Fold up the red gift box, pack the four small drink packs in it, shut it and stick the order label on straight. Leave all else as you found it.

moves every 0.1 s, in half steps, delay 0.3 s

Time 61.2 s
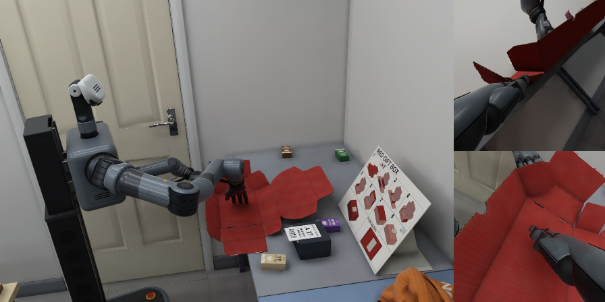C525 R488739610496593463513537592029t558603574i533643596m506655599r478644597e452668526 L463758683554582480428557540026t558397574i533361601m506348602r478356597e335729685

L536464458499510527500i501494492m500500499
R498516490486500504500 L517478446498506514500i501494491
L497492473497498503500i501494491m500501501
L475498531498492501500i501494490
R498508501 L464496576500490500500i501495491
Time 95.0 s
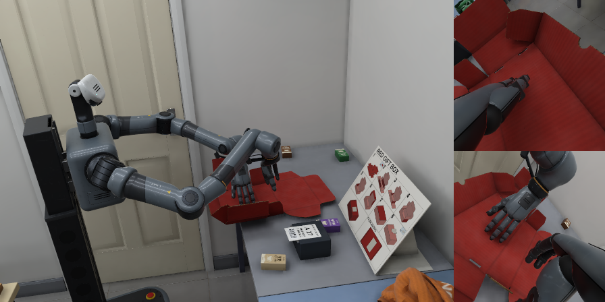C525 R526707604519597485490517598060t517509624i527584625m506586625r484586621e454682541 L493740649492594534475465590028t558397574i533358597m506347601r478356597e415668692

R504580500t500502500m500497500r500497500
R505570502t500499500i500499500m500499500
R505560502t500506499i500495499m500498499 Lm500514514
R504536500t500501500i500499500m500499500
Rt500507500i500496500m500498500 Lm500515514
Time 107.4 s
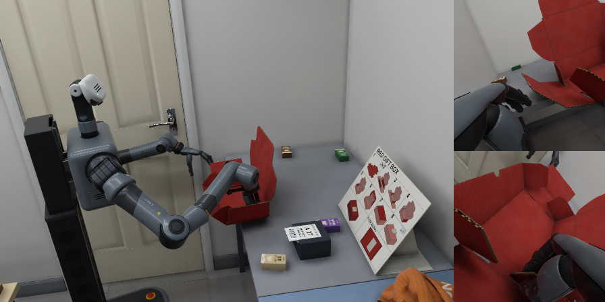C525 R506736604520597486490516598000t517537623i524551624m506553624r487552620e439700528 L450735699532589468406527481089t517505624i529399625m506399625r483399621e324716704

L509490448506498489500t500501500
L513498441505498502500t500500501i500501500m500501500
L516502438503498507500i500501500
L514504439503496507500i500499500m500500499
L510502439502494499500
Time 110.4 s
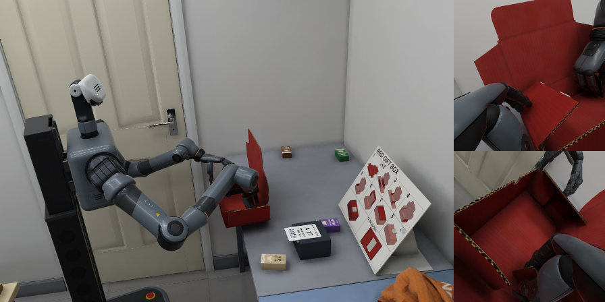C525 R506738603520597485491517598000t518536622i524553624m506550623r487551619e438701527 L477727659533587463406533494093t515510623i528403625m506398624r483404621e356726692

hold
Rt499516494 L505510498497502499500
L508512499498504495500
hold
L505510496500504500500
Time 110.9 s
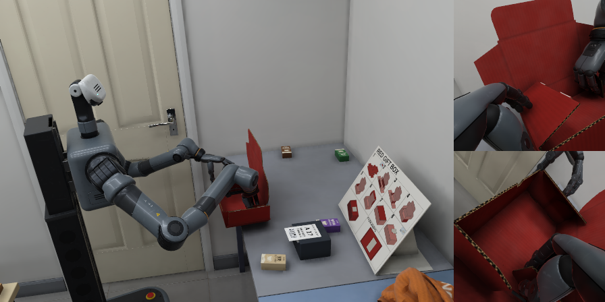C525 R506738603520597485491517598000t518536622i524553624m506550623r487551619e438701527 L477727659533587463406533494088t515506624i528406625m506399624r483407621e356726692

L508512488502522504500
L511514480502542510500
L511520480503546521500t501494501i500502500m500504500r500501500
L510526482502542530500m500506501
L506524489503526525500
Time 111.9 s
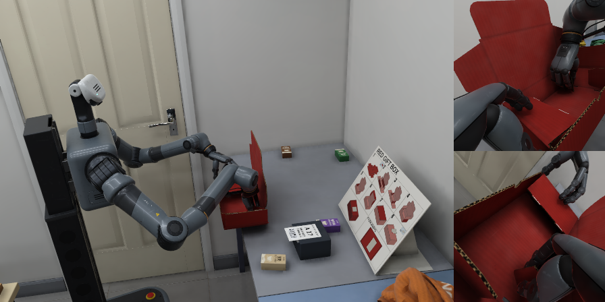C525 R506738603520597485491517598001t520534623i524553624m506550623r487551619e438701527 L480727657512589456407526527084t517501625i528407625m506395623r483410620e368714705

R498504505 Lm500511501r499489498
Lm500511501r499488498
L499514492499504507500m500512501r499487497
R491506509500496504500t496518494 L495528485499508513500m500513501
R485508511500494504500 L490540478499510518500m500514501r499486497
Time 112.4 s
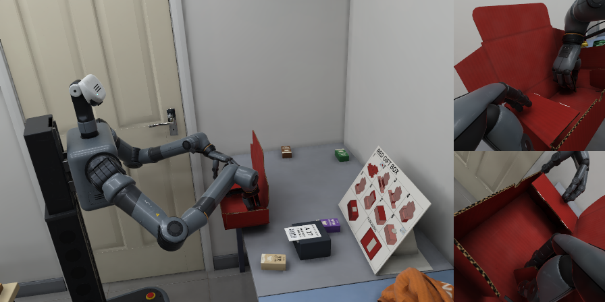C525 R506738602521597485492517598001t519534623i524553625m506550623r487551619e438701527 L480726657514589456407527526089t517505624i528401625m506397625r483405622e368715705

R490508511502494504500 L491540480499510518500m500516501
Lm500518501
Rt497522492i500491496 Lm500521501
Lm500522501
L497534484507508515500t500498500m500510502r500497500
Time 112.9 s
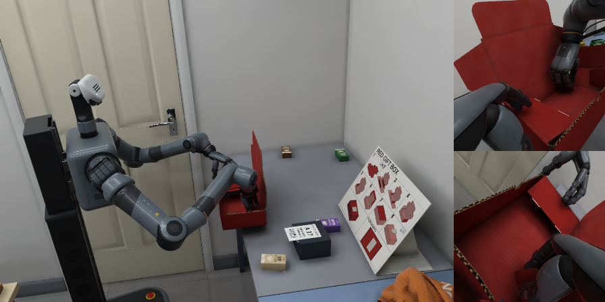C525 R505738603520597485490517598003t518532624i524553624m506550623r487551619e438701527 L479727657510589456407525528091t517505624i528401625m506393623r483400620e369714705

L496528482529506511500t500494501i500502501m500506502r500500501
L495522480551504506500t500502500i500499500m500507502
L495518480559502504500m500509502r500501501
L495512485561502503500m500511502
L496510486560502501500m500512502r500499500
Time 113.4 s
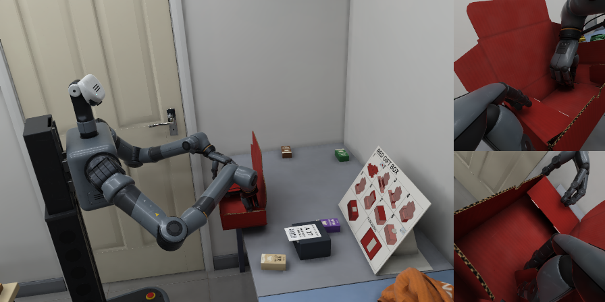C525 R505738603520597485491517598003t518532624i524553624m506550623r487551619e438701527 L479727656512593464407523529089t517503624i528401625m506393623r483399621e369714706

R498506510 L499508492551508501500t500497500i500502500m500510502r500501499
L507508497529526506500t500496500i500503500r500500499
L516508502513542514500i500503500m500507501r500503499
Ri499489496m500499499 L521502504505548515500t500501500i500503499m500505500r500504500
L521502502499550513500i499506499m500505500r500505500
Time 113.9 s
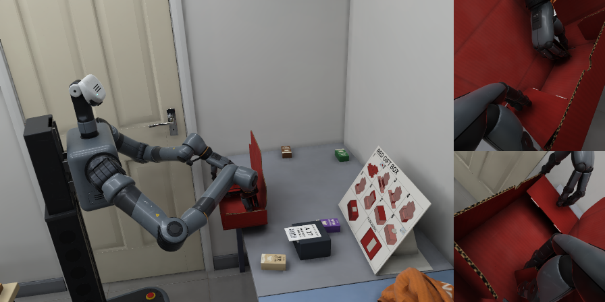C525 R505738603519597485490517598002t518533623i524554625m506550623r487551619e438701527 L479727655517597517407510536090t517506624i528401625m506397624r483404622e379709706

L522508499492556510500i500503500m500505500r500505500
R497504499 L523512496484560509500i500505500m500505500r500505500
Rt502517494m500496498 L524514496481562511500i499506500m500505500r500505500
L528514494480560509500i499509500m500505500r500505500
L531510497479554503500i500505500m500505500r500505500
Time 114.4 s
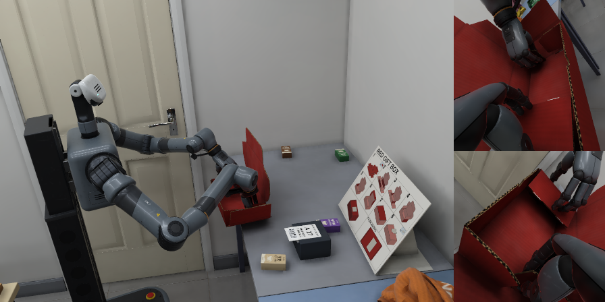C525 R504738604519597486489516598000t514537622i524552624m506551623r487551619e438701527 L484728655514598514432499573082t516506624i528408625m506407624r483409621e386700710

L532510499478546499500i500505500m500505500r500505500
L533512500477544497500i500505500m500505500r500505500
R501504502t503518494m500497499 L530512499479538498500m500505500r500504500
L516508497489522500500i500505500m500505500
Lt500491502i500502500m500501500r500503500
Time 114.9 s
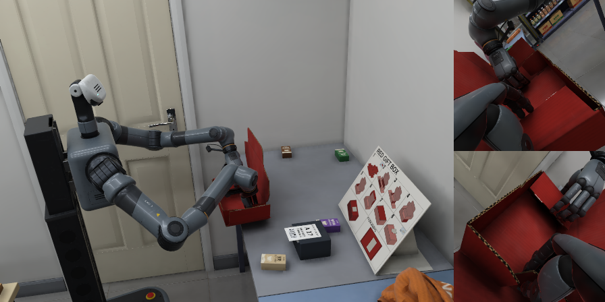C525 R504738604519597486489517598000t514536623i524552624m506550622r487551619e438701527 L491731654511599489477513596077t517509623i527415625m506414624r484417621e398693704

Lt500489502i500502500m500499500
Lt499489502
Rt504518493m500499499 L501508497502498499500i500503500
L502518505507496501500
L505528515512492501500
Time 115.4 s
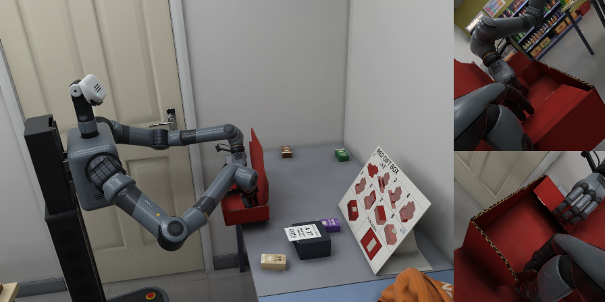C525 R505738603519597486489517598000t515536623i524552624m506550622r487551619e438701527 L495732654509597478495523597073t517507623i527418625m506419624r485422621e405689697

L504534524518492501500i500504500m500501500r500501500
L502532528523494503500t500498500i500505500
L503530521529496502500t501498500i500503500m500502500r500502500
L502528514529496502500t501498500
Rt504517494m500496498 L500518509517498499500t500497500i500502500m500502500r500502500
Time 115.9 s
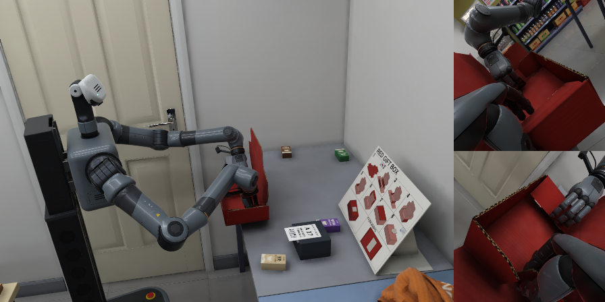C525 R505738603519597486489516598000t516537623i524552624m506550622r487551619e438701527 L496737657510599486491515598064t516499625i527420625m506418624r485422621e405690697

L500508509t500497500i500504500m500502500
L498508510503500497500t500496500m500503500
L500506509502500495500t500496500i500506499m500503500r500502500
L499506507t500495500i499507499m500504499
L499506507t500495500i499508499m500504499
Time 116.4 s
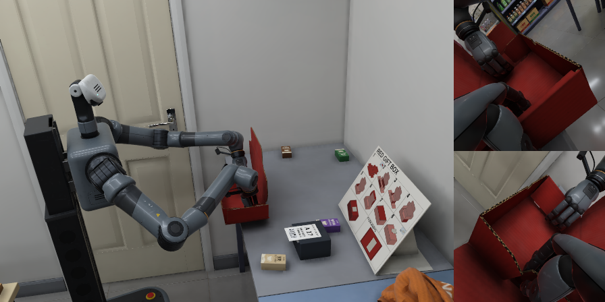C525 R504738603519597486489516598000t516537623i524552624m506551622r487551619e438701527 L496742661509600504488497599059t517496625i526422625m506420624r485424621e405689697

Lt500495499i499508499m500505499r500502500
L501504506i499509499m500505500
L501504508t500496500i499510499m500506500
L501504508498500501500t500498499i499510499m500506500r500501500
L501504506491500500500m500505500
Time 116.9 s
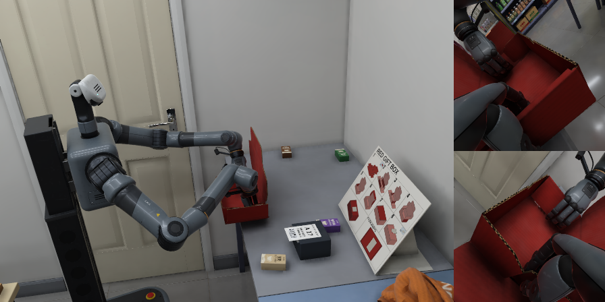C525 R504738604519597486489516598000t516537623i524552624m506551623r487551620e438701527 L495742662511599505488497599049t517490625i526424625m506424624r485426621e404690699

L501502506483502497500t500496499m500505500r500501500
Rt505517494i499491496 L499500507479502498500t500496500i499506500m500504500
L501498506479502498500t500495500i499506500m500504500r500501500
R500500500 L500500500503500501500t500494500i499507500m500505500r500501500
Lt500492499i499509498m500505499r500501500
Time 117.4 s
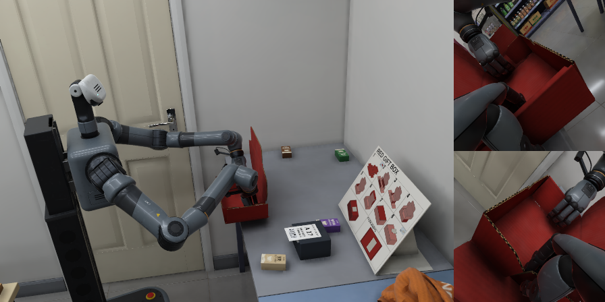C525 R504738604519597486489516598000t516537623i524551624m506551623r487551620e438701527 L495742663512599498489503599037t517486623i525432624m506432624r485428621e403691699

Lt501491499i499509498m500506499r500501500
Lt501489498i499509498m500505499r500502500
L500500500t501488498m500505499
Lt501486498i499509498m500505499
R501502497t507525489i499487494m500493496r500498499 L501496502497500497500t501485498i499510498m500505499r500502500
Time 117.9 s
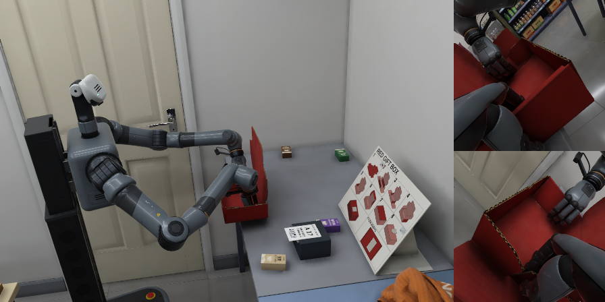C525 R504738604519597486489516598000t516537623i524551624m506551623r487552620e438701527 L495742664512599495489506599028t517482623i525437625m506437624r485429621e403691699

R502502495499502498500t507527488i499486494m500492496 L501492506490498493500t501483497i499511497m500506499
Rt507528488 L501490508485500491500t501482496i499512496m500507498r500502500
R501502497r500497499 L501492508482502495500
L501498506479502498500t502482496i499514495m500509496r500502499
Ri499485493m500491496 L500500504479502498500
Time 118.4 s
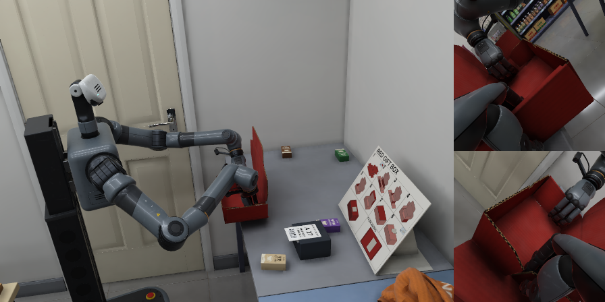C525 R504738604519597486489517598000t516537623i524551624m506551622r487551620e438701527 L495742664513599493489509599025t517480624i525439625m506439625r486432621e402692700

L498498501484502498500t503480496i499516495m500511496r500502500
L499498498493502499500
Lt503480495i499515495m500510496r500501500
Lt503480494r500502500
Lt503477493i499516494m500510496r500503499
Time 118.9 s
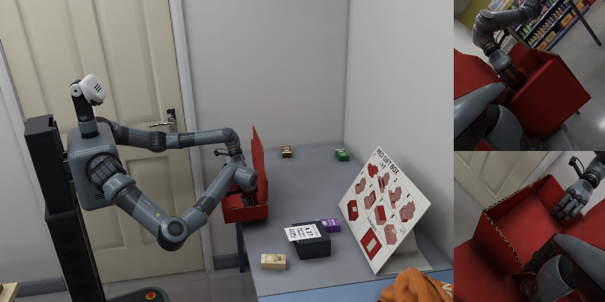C525 R505738603519597485489517598000t517537623i524551624m506551623r487551620e438701527 L496741665517595475491527596018t516476623i525442625m506441625r486434620e401693699

Lt504476493m500510496
hold
Rt504517493i499491496m500495497 L500500500504500494500r500501500
R500498500t501503499i500498499m500499499r500501500 L501502502515498480500t503483495i499509496m500506497
R498496501t500499500i500501500m500501500 L499504503523496468500t502487496i499508497m500505498r500500501
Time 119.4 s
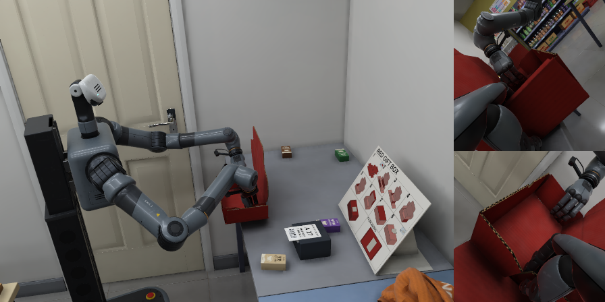C525 R505738603519597485490517598000t517537623i524551624m506551623r487550619e438701527 L496741665517595475491527596010t516473623i524446624m506446624r486438620e401693699

R498494501t500499500i500502500m500502500r500503500 L497504503525494462500t502489497i500506497m500504498
R500480500t500501500i500501500m500501500r500501500 L497504503523494463500t502491498i500505498
R500448500t500500499i500501500m500501500r500502500 L498508501518496468500t501492498r500501500
R501418497t500496499i500505500m500505500r500505500 L500512500514498474500i500504499m500503499
R500404491503500501500t500489500i501513500m500510500r499510501 L500520500508498479500t501489498i500506499m500505499
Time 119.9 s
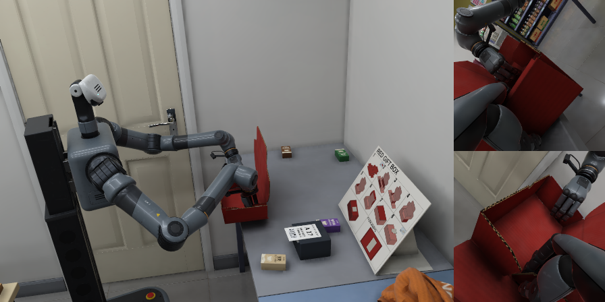C525 R505737603519597485490517598001t517534623i524553624m506552623r487551619e438701527 L496741666537592490493514599007t517471623i524448624m506447624r486438620e393698705

R503404477508502503500t500495500i501507500m500508501r499508501 L501514502503498488500
R507414447516502506500t500493501i501509501m500510502r499511501 L502508504503498501500
R511430418523500507500t500493500i501510500m500511501r499510501 L503502503504498509500t501489497i500504499
R514448399527502507500t500494500i501509500r499510501
R512468391531504506500t500497500m500506500
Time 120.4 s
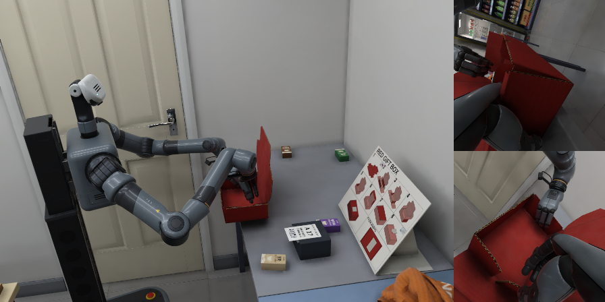C525 R504716601519597488490514599018t517527623i525562624m506561623r486560620e441694525 L497742666557582501492505600006t517472623i524450624m506449624r486439620e384703707

R510498386534506507500 L499502503t500491498i500503499
R509530393536506508500 Lt500490497
R507566409537508505500
R502592437537510503500
R495606474532510503500
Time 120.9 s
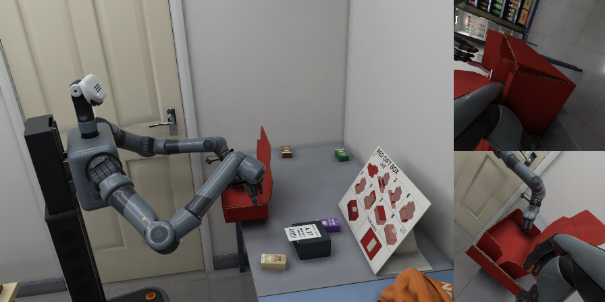C525 R507704575514598514493487599034t516521623i526572625m506572624r485572621e432694512 L497742666554584503491503600006t517472623i524450625m506449625r486439620e386702707

R491594500525508502500
R494552507513504501500
hold
hold
R500500500
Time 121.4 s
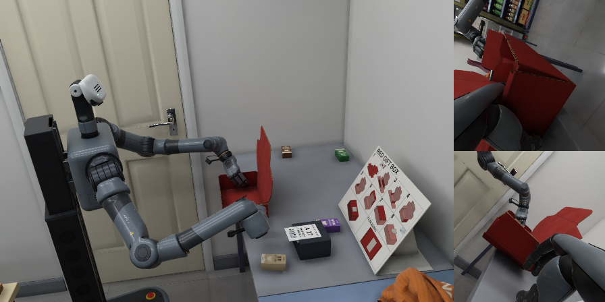C525 R507727562512589544501456590034t516522623i526572625m506572624r485572621e418708512 L497742666554584503491503600006t517472623i524450625m506449625r486439620e385702707

hold
hold
R497498499
R495496498
hold
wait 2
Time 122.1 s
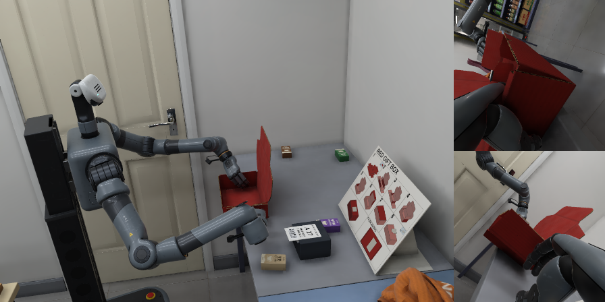C525 R507728563513588545501455589034t516522623i526572625m506572624r485572621e417708513 L497742666554584502491503600006t517472623i524450625m506449625r486439620e385702707

L502500504501500517500t500482495i500507497m500506497r500501500
L502498505503500531500t502473490i499513494m500509495r500503499
L505496506506500537500
L502494505504500538500t502475491i499515494m500510495
L503494507504498538500t503475491
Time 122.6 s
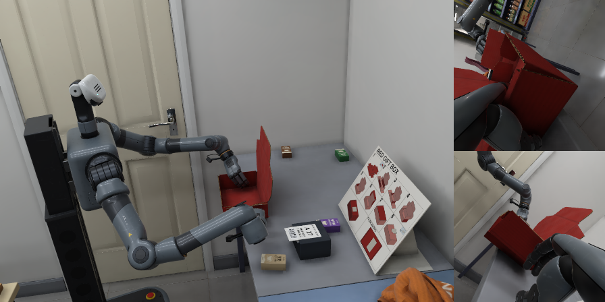C525 R506728563513589545501455589034t516522623i526572625m506572624r485572621e417708512 L497742667547588503491502600005t516471623i524450625m506449624r486439620e387701707

L502496505503500536500t503473490i499516493m500510495r500501500
L501496506492502521500t503471488i499517492m500511495
L501496506478504505500m500510495
L499498507473504499500r500501500
L498498505471504498500
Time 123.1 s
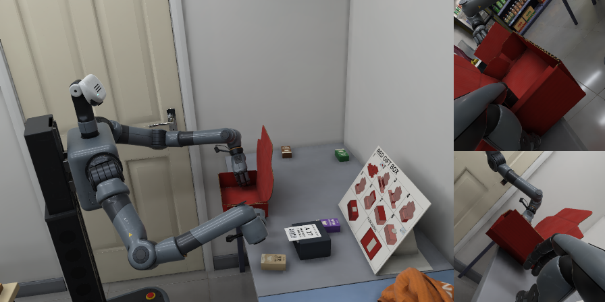C525 R506728562513589545501455589034t516522623i526572625m506572624r485572621e417708512 L497741668515599504492497600003t516470623i524450625m506450624r486442620e402691700

L500500504471504500500
L500500504473504499500
L499498503482502499500t504473490i498519492m500513494r500501500
hold
hold
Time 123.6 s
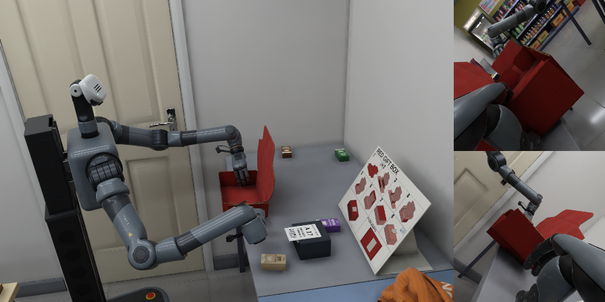C525 R506728563513589545501455589034t516522623i526572625m506572624r485572621e417708512 L496740669516596479495522597003t516468622i524449625m506448625r487443620e404691698

hold
L499504498512498483500t505475491i499515494m500512493r500501500e471518528
L498506496523494468500t505479493i499512495m500511494
L492506497526492460500t504482495i499510496m500510494r500500501
L493502494523492459500t504485496i499508497m500509495
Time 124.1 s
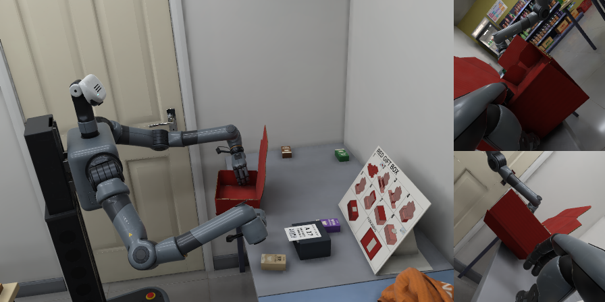C525 R506728563513589545501455589034t516522623i526572625m506572624r485572621e417708512 L497740669518595475496526596003t515469623i524451625m506449625r487444620e404690697

L495508494517494466500t504486496i500506497
L498514496512496473500t504487497i500505499m500508496r500501500
L500518500506498480500m500507496
L500518500502500486500t503488497
L501520502501500493500t503488497i500504499r500501500
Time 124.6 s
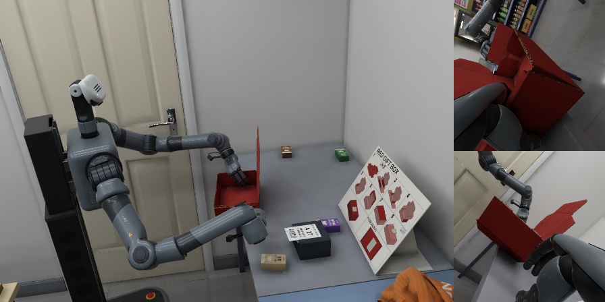C525 R506728563513588545501455589034t516522623i526572625m506572624r485572621e417709512 L497741669550586497495506600004t515471623i524451624m506449625r487444621e388700707

Lt503488497
Lt503489498i500503499m500506497
hold
L503508503501498508500r500501500
L503500503501496513500
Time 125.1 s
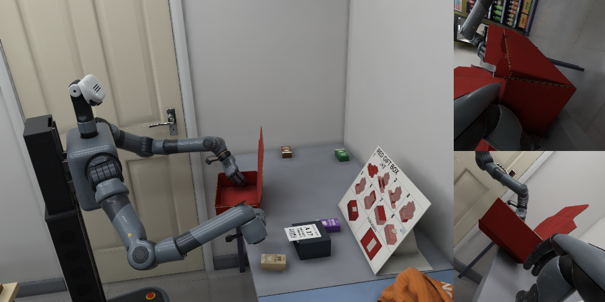C525 R506728562513588545501455589034t516522623i526572625m506572624r485572621e417709512 L497742668559581499495504600005t516472623i524452624m506449625r487445621e384703708

L503498503501498508500
hold
L500500500501498502500
L500500500
hold
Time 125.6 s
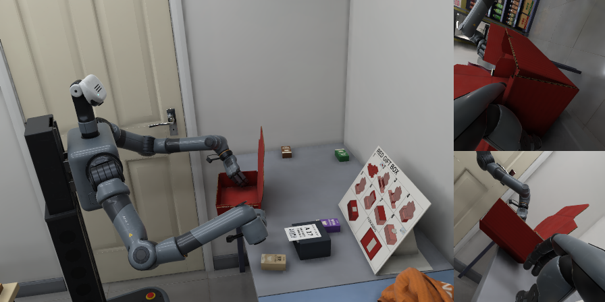C525 R506728562513589545501455589034t516522623i526572625m506572624r485572621e417709512 L497742669554584500494503600005t516472624i524452624m506450625r487446621e386702708

L501500502502500504500t504484496i500504499r500501500
L502498504503502516500t505475491i499509496m500509495r500502499
L502496505506504528500t505468488i499514494m500511494r500503499
L505496506508506536500t505469487i499515493m500512493r500503499
L505496506507506539500t505469487i499517492m500513493
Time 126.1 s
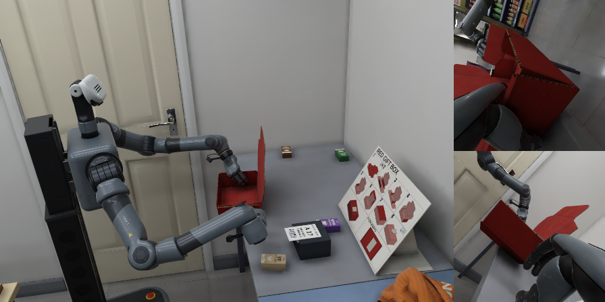C525 R506728563513589545501455589034t516522623i526572625m506572624r485572621e417709512 L497742669551586501494503600005t516471624i524451625m506450625r487447621e386701708

L502496505506504537500r500501500
L501498508505504535500
L501498506493506523500
L501498506480506509500i498518492m500512494r500502499
L501496506472504502500
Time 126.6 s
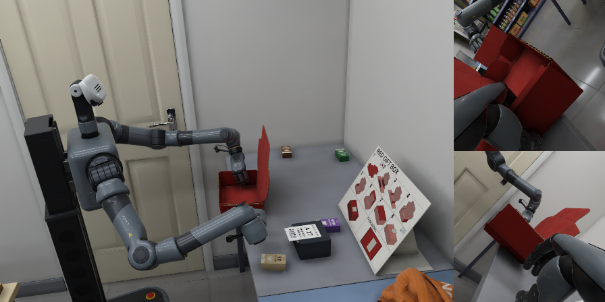C525 R506728562513589545501455589034t516522623i526572625m506572624r485572621e417709512 L497741670521598503500497600003t517470623i524450625m506450624r487449620e401691702

L501496506472504502500
L502498505472504502500t503472488m500512493r500501500
L502498504474502501500
L498498501483502501500
hold
